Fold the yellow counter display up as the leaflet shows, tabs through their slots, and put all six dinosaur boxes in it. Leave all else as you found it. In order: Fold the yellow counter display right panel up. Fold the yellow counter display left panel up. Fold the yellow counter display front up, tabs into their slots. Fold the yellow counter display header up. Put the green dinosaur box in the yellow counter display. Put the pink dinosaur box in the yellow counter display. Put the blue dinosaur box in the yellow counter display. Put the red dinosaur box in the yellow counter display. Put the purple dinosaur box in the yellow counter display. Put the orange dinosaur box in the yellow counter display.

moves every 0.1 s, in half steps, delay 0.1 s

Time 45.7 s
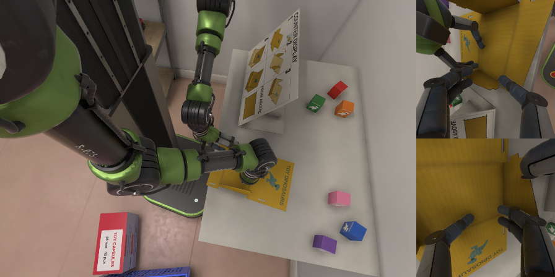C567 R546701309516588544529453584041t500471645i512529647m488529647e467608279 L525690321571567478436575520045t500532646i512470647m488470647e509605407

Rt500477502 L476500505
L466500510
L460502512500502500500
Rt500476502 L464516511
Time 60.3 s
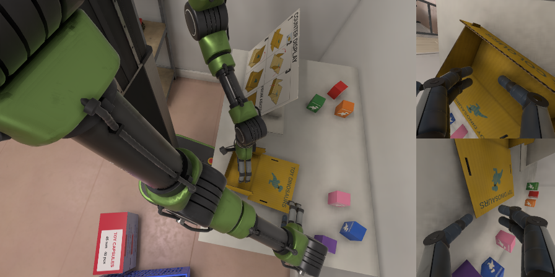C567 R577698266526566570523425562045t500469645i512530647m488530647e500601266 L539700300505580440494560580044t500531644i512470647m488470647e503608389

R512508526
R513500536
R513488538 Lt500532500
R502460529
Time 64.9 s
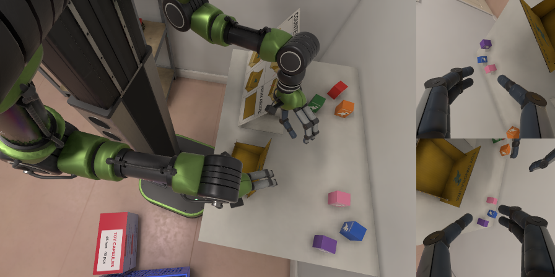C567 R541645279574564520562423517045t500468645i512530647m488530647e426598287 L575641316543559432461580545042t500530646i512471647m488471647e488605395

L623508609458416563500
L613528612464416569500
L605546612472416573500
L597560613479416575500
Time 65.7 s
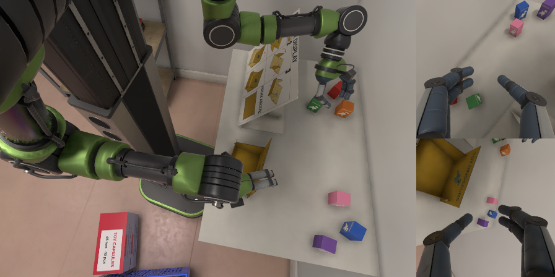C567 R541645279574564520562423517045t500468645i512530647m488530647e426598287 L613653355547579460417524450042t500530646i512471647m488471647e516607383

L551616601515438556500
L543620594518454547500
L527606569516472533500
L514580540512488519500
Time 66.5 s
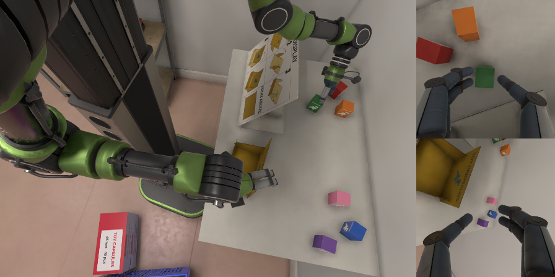C567 R541645280574564520562423517045t500468645i512530647m488530647e426598287 L625684379519597487442500419042t500530646i512471647m488471647e545599389

hold
hold
hold
hold
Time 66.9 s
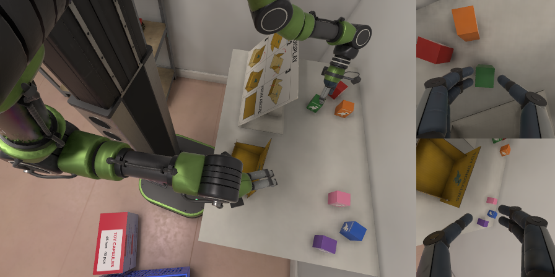C567 R541645280574564520562423517045t500468645i512530647m488530647e426598287 L625684378519597487442500419042t500530646i512471647m488471647e545599389

R496500499
hold
hold
hold
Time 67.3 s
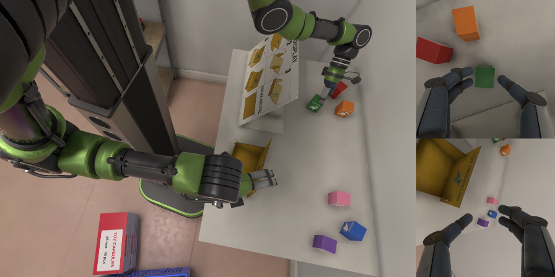C567 R541646279574564520562423517045t500468645i512530647m488530647e426597287 L625684378519597487442500419042t500530646i512471647m488471647e545599389

R498498501
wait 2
L489512505500498500500t500508500i500493500m500493500
L482526510500496500500
L481538508
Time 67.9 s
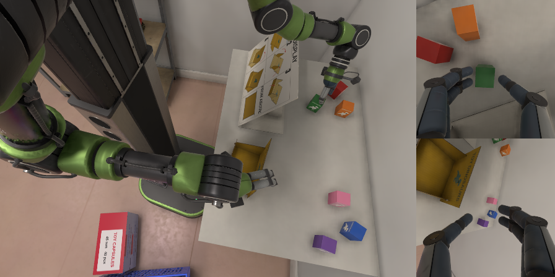C567 R541645280574564520562423517045t500468645i512530647m488530647e426597287 L624686379518597487443500418051t500535646i512467647m488467647e545599389

L489538505500496500500
L494532502
L498524501i500499500m500499500
L498514501
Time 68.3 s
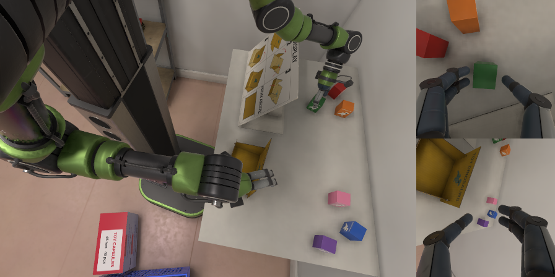C567 R541645280574564520562423517045t500468645i512530647m488530647e426597287 L623693380518598488444500417056t500538646i512464647m488464647e547598389

L498506501
hold
hold
hold
Lt500492500i500509500m500509500
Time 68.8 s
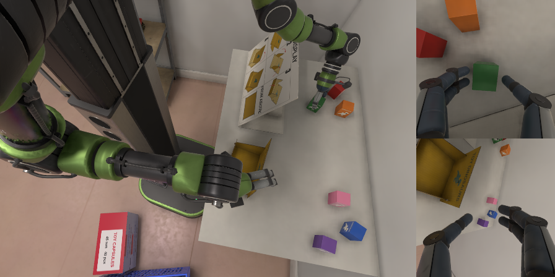C567 R541645280574564520562423517045t500468645i512530647m488530647e426597287 L623693380518598488444500417057t500538646i512464647m488464647e547598390

Lt500498500i500501500m500501500
Lt500494499i500504499m500504499
Lt500495500i500505500m500505500
Li500505500m500505500
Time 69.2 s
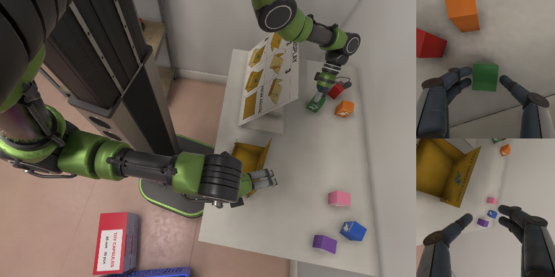C567 R541645280574564520562423517045t500468645i512530647m488530647e426597287 L623694380518598488444500417048t500533645i512468646m488468646e547598390

Lt500496500i500505500m500505500
L498498499i500501500m500501500
Lt500495499i500504499m500504499
Lt500490497i500507498m500507498
Lt500489497i500508498m500508498
L498494501i500509498m500509498
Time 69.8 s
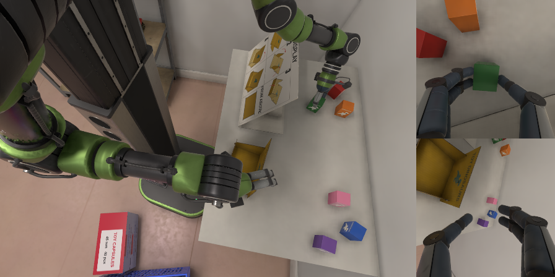C567 R541645280574564520562423517045t500468645i512530647m488530647e426597287 L623693380518598488444500417038t500528645i512473646m488473646e547598390

L498488501
L497472497499500498500
L494448487498500494500
L484422467495500489500
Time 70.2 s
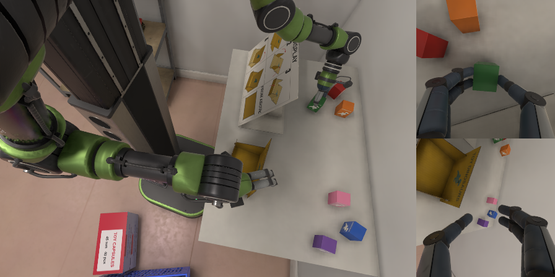C567 R541645280574564520562423517045t500468645i512530647m488530647e426597287 L623691379519597488444500417037t500527645i512473646m488473646e544599389

L467396439493500483500
L449384415492500480500
L436382398489502476500
L426386395488502474500
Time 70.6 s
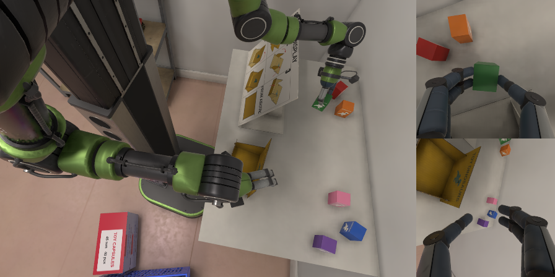C567 R541645280574564520562423517045t500468645i512530647m488530647e426597287 L619676371527595485444502417037t500527645i512473646m488473646e530605386

L418392393489502476500
R498500501 L410398396489504478500
L402404396493514477500
L390412399499526477500
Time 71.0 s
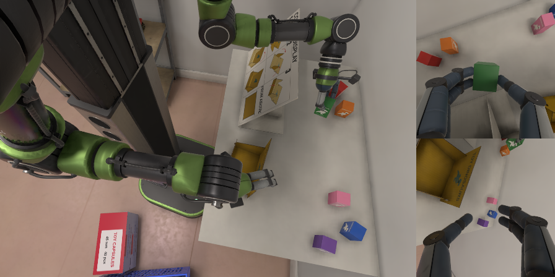C567 R541645279574564520562423517045t500468645i512530647m488530647e426597287 L604655351541589479444506418037t500527645i512473646m488473646e503608383

L381420402508542477500
L370432408516556476500
L361448414523570479500
L352468424530580481500
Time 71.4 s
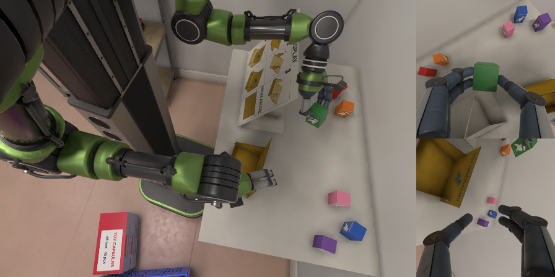C567 R541646280574564520562423517045t500468645i512530647m488530647e426597287 L587643336547584473430517431037t500527645i512473646m488473646e492607387

L346494432533586484500
L345526444536590487500
L354566458534590488500
L373604474530582489500
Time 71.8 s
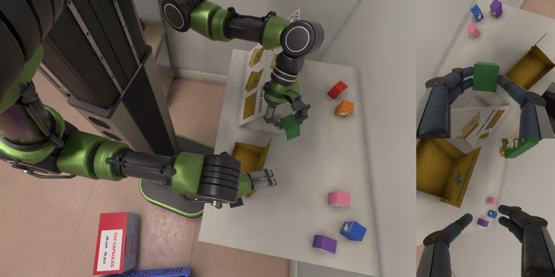C567 R541645280574564520562423517045t500468645i512530647m488530647e426597287 L561640323542585468410535476037t500527645i512473646m488473646e487605397

L404640485524570489500
L438650494516554491500
L466630500510538491500
L486592502505524494500
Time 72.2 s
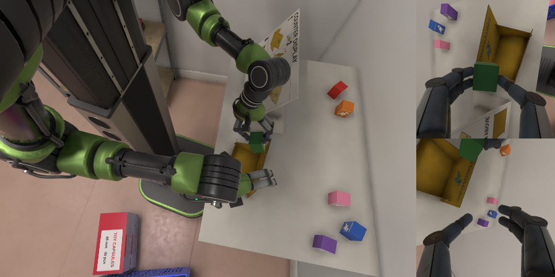C567 R541645280574564520562423517045t500468645i512530647m488530647e426597287 L543661319534588465412542521037t500527645i512473646m488473646e490604405

L494550502
hold
hold
hold
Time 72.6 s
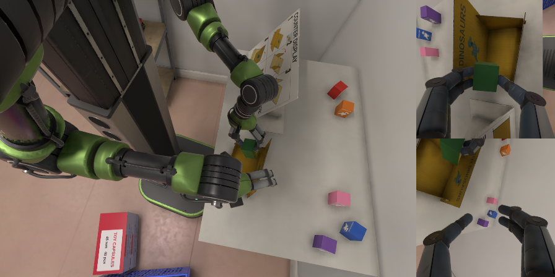C567 R541645280574564520562423517045t500468645i512530647m488530647e426597287 L541673319532587464416544531037t500527645i512473646m488473646e491604405

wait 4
L501500502
hold
hold
hold
L499512502501500498500
L499528502501500496500
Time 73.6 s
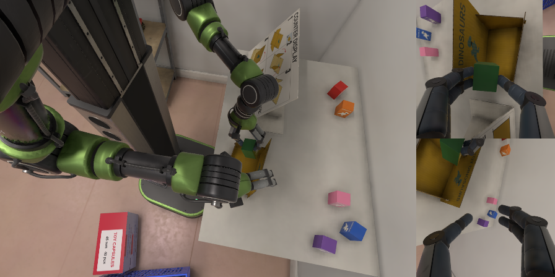C567 R541645280574564520562423517045t500468645i512530647m488530647e426597287 L541674320532588464416544531037t500527645i512473646m488473646e491604405

L501546502501500496500
L504556499
L510560497
L511560497
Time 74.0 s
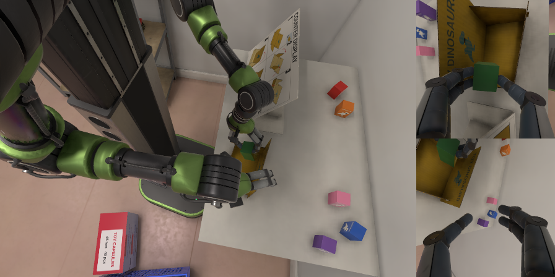C567 R541645280574564520562423517045t500468645i512530647m488530647e426597287 L542682320534587464417545531037t500527645i512473646m488473646e491604404

L513552496
L513542496
L510530497
L504520499
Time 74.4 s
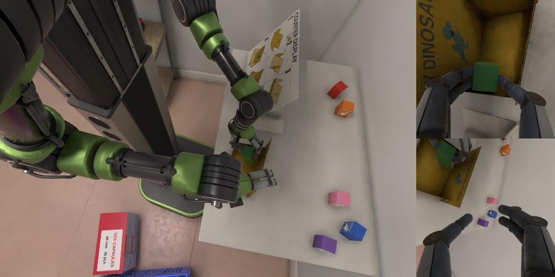C567 R541645279574564520562423517045t500468645i512530647m488530647e426597287 L544691319534587464417545532037t500527645i512473646m488473646e494606400

hold
hold
hold
R497488497 Lt500493499i500506499m500506499
R494478487500502500500 Lt500498500i500502500m500502500
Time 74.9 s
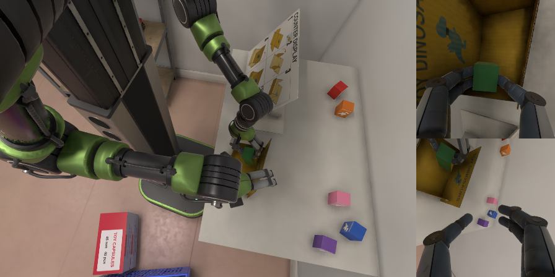C567 R541645280574564520562423517045t500468645i512530647m488530647e426597287 L544692319534587464417546531037t500527645i512473646m488473646e494606399

R483476457501506502500 Lt500501500i500499500m500499500
R472484427499514502500 Lt500502500i500498500m500498500
R465494404499536502500 Lt500503500i500497500m500497500
R463504405498558501500 Li500497500m500497500
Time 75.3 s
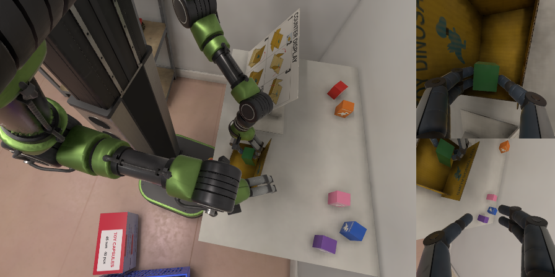C567 R539642273574564518563423515045t500468645i512530647m488530647e426597293 L544692319534587464417545532040t500529645i512472646m488472646e494606399

R470514430500564500500 L498492501
R482522460499556498500 L496482501t500502500i500498500m500498500
R491520484499536498500 L492464502t500502500
L492446502
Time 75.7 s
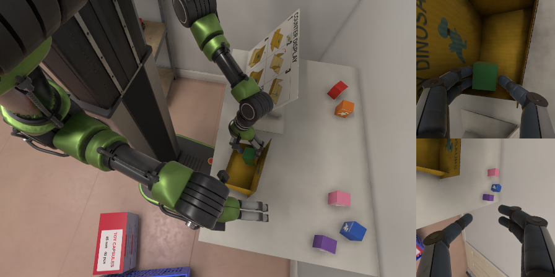C567 R534644259576565493564424494045t500468645i512530647m488530647e425595300 L544691319534587464417545532045t500531645i512469646m488469646e494606400

L494426502i500499500m500499500
L500410500498500499500t500501500
L513380494494500495500
L531354484489496493500
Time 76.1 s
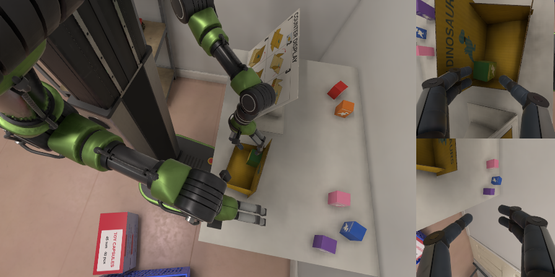C567 R533646259576564487563423489045t500468645i512530647m488530647e423594299 L543680319534587464417546531048t500533645i512468646m488468646e492605403

L560352469479482492500
L589370454469464495500
L618404439457444503500
L637434429450432509500
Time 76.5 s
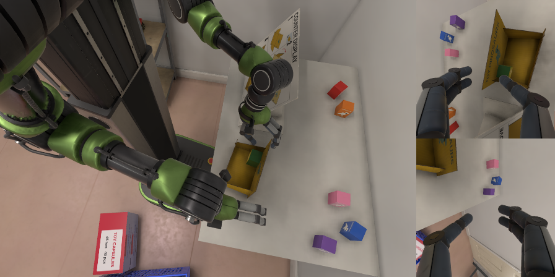C567 R533645259576564487563423489045t500468645i512530647m488530647e423594299 L552656315541581458416552519048t500533645i512468646m488468646e490605402

L647464426447422518500
L651482425447418526500
L653496425452414535500
L652504423458412542500
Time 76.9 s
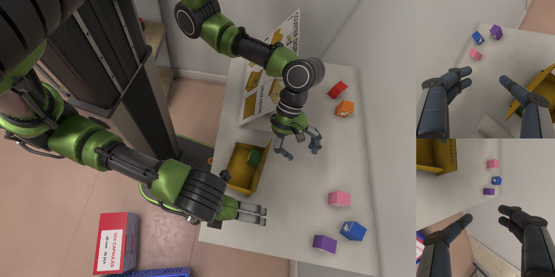C567 R533646259576564487563423489045t500468645i512530647m488530647e423594299 L580647300554573457416538460048t500533645i512468646m488468646e502608386

L652512423468412545500
L652518421475410549500
L652522421485414548500
L642524424494420543500
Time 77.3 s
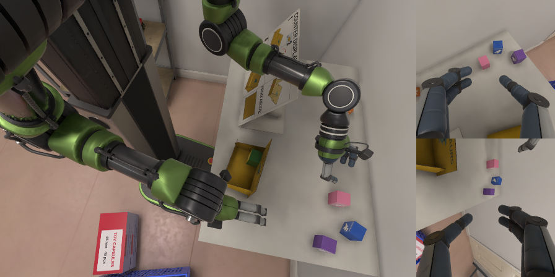C567 R533646259576564487563423489045t500468645i512530647m488530647e423594299 L603649289553579469439510422048t500533645i512468646m488468646e517607374

L607526440502444533500
L568524461507468523500
L530516483
hold
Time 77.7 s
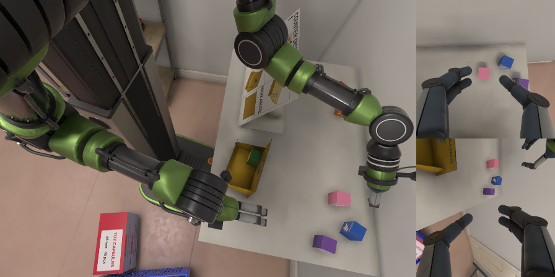C567 R534646258576564487563423489045t500468645i512530647m488530647e423594299 L624654278542590486471499404048t500533645i512468646m488468646e538598357

hold
hold
hold
hold
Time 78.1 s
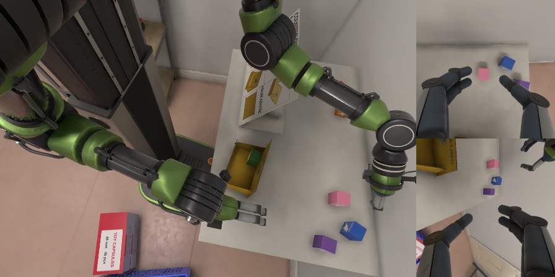C567 R533645259576564487563423489045t500468645i512530647m488530647e423594299 L625655278541591488472500404048t500533645i512468646m488468646e540597355

hold
hold
R501498502
hold
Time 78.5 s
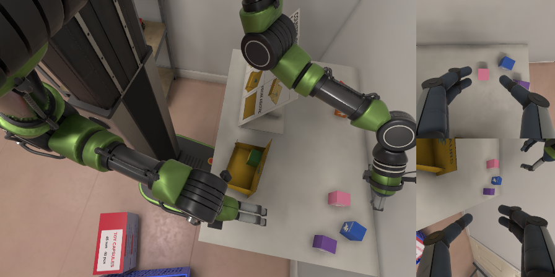C567 R533646258576564487563423489045t500468645i512530647m488530647e423594299 L625655278541591488472500404048t500533645i512468646m488468646e540597355

hold
hold
R498500501 L499500502
R498508501e499510498 L499508502e501508498
R499522502e499524498 L499522502e501522498
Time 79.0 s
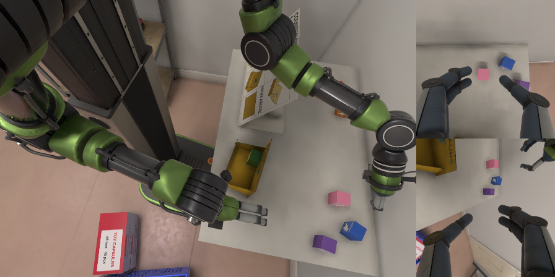C567 R534646258576564487563423489045t500468645i512530647m488530647e424594299 L625655278541591488472500404048t500533645i512468646m488468646e540597355

R499540502e499540498 L498540501e501538498
R499554502e499550498 L498554501e501546498
R498560501e502552499 L498560501e501550498
R498556501e500552500 L499556502e501550498
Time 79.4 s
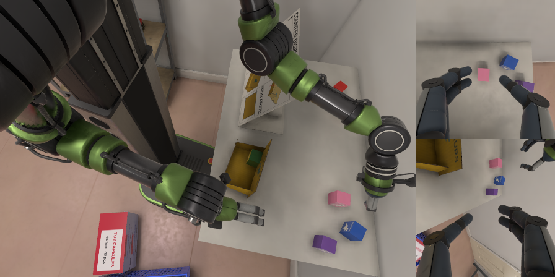C567 R534653259576564487563423489045t500468645i512530647m488530647e424600299 L625662278541591488472500404048t500533645i512468646m488468646e540602355

R498554501e500552500 L499552502e501550498
R497550503e499552498 L499548502e502550499
R497550503e499552498 L498550501e501550498
R499548502e501552498 L498548501e501550498
